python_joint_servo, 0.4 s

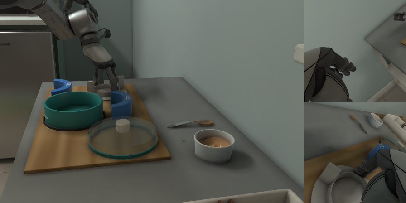R joints 118 11 -108 80 101 -88 143, 652 85 788, 0 0 -100, 51 -86 1, 102, tips 9 -8 133, 25 108 136, 7 112 135, -11 43 71. L joints 59 98 -31 129 87 -78 52, 539 389 957, 0 0 -100, -100 0 0, 104, tips 9 10 133, 25 -112 135, 6 -113 135, -11 -113 131. Torso joints 459. Base. Camera 696 -894 1118, 11 93 -36, 99 -11 2
right.servo_j([2.068, 0.193, -1.884, 1.405, 1.769, -1.541, 2.502])
right.gripper.move(0.102)
right.move_thumb(0.009, -0.008, 0.133)
right.move_index(0.025, 0.108, 0.136)
right.move_middle(0.007, 0.112, 0.135)
right.move_ring(-0.011, 0.043, 0.071)
left.servo_j([1.037, 1.711, -0.547, 2.248, 1.520, -1.369, 0.914])
left.gripper.move(0.104)
left.move_thumb(0.009, 0.010, 0.133)
left.move_index(0.025, -0.112, 0.135)
left.move_middle(0.006, -0.113, 0.135)
left.move_ring(-0.011, -0.113, 0.131)
torso.move(0.459)
base.move(0.000, 0.000, 0.000)

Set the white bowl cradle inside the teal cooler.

right.servo_j([2.064, 0.194, -1.883, 1.404, 1.768, -1.537, 2.501])
right.gripper.move(0.093)
right.move_thumb(0.010, -0.003, 0.133)
right.move_index(0.026, 0.108, 0.135)
right.move_middle(0.007, 0.107, 0.135)
left.servo_j([1.038, 1.709, -0.548, 2.246, 1.520, -1.371, 0.914])
